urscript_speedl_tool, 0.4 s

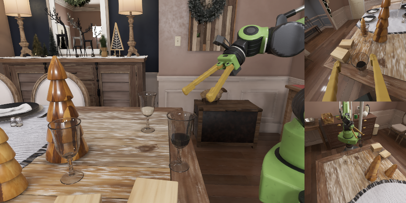R 132 135 563, -71 58 -39, -45 4 89, 96. Camera 377, 0 27 96, 100 1 0

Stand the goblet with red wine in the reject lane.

speedl(in_tool([-0.056, 0.035, 0.018, 0.09, 0.12, -0.17]), a=5)
rq_move(0)
